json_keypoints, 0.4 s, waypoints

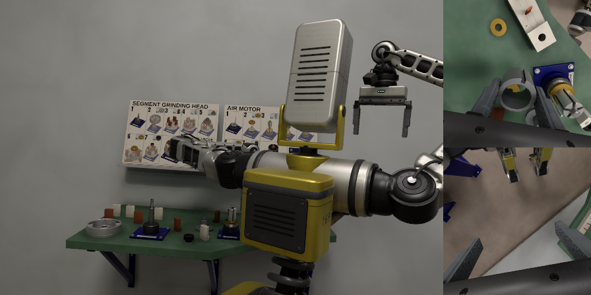R 255 -115 424, 0 0 -100, 0 100 0, 110. L 400 378 116, 1 1 -100, -98 -17 -1, 49. Base. Camera -714 -283 418, 81 58 -7, 58 -81 5
{"right": {"points": [255.0, -114.8, 544.2, 255.0, -179.8, 424.2, 255.0, -49.8, 424.1]}, "left": {"points": [399.8, 376.9, 235.8, 366.3, 371.7, 115.6, 434.6, 383.7, 116.0]}, "base": [0.0, 0.0, 0.000]}

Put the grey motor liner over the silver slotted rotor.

{"right": {"points": [254.6, -115.2, 543.7, 254.5, -180.2, 423.7, 254.6, -50.2, 423.7]}, "left": {"points": [363.9, 378.0, 261.7, 346.5, 354.9, 141.5, 382.7, 402.0, 141.9]}, "base": [-0.2, 0.1, 0.000]}
